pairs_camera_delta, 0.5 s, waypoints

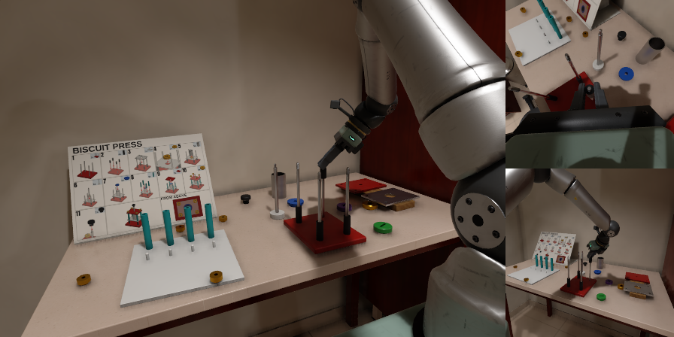R 201 -14 839, -61 72 32, 20 -25 95, 16. Base. Camera 387, -6 -97 -24

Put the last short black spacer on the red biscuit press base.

position x=+6 y=+91 z=+23 rotation rx=+0.1 ry=+0.1 rz=+0.0 grip=-15 | base forward=+0 left=+0 turn_left=+0.0
